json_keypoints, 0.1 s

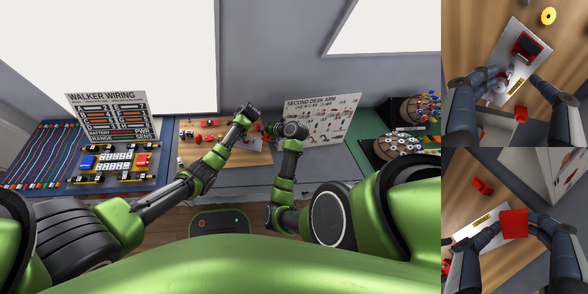R 529 -306 830, 28 -9 -96, -67 -73 -13, 37, tips 0 -28 145, 12 27 146, -12 27 146. L 588 -153 809, -5 0 -100, 98 20 -5, 51, tips 0 34 146, 12 -33 147, -12 -35 146. Base. Camera 99 -8 1523, 49 -4 -87, -8 -100 0
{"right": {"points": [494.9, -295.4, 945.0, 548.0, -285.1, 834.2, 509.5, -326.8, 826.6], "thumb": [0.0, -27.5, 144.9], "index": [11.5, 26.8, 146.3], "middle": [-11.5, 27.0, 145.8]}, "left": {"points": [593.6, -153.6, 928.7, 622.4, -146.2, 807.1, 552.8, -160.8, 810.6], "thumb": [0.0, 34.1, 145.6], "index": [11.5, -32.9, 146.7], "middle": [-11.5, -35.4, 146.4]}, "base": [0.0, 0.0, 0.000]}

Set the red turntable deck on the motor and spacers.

{"right": {"points": [510.4, -267.8, 947.4, 553.0, -257.8, 833.7, 526.7, -290.8, 828.9], "thumb": [0.0, 3.6, 133.2], "index": [11.5, -2.2, 135.3], "middle": [-11.5, -0.7, 135.2]}, "left": {"points": [634.2, -110.2, 941.7, 664.4, -103.6, 819.4, 587.7, -114.9, 824.5], "thumb": [0.0, 37.7, 145.8], "index": [11.5, -36.4, 146.8], "middle": [-11.5, -37.4, 147.0]}, "base": [-0.1, -0.1, 0.000]}
